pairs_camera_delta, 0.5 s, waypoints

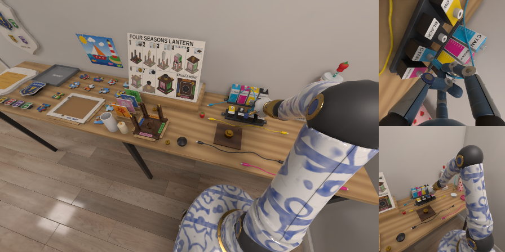R 343 -104 749, 3 -19 98, 10 -98 -19, 15, tips 0 29 102, 8 3 143, -8 4 143. Base. Camera 629, 0 -61 -79

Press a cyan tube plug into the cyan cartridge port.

position x=+0 y=+5 z=+4 rotation rx=-0.3 ry=+0.0 rz=+0.0 grip=-14 thumb thumb_x=+0 thumb_y=+0 thumb_z=+0 index index_x=-13 index_y=-4 index_z=-7 middle middle_x=+13 middle_y=-5 middle_z=-7
